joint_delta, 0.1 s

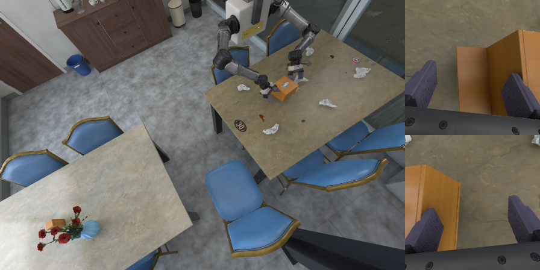R joints 102 41 -130 102 42 -23 -94, 618 -183 138, 60 36 -71, 29 -93 -23, 91. L joints 63 30 -76 105 31 -68 -104, 594 61 139, 66 -23 -71, -10 -97 22, 91. Torso joints 296. Base. Camera 1118 -952 1248, -42 12 -90, 51 85 -13

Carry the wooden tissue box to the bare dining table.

R499497504501500504502503 L500495501500500505501503 B500489500
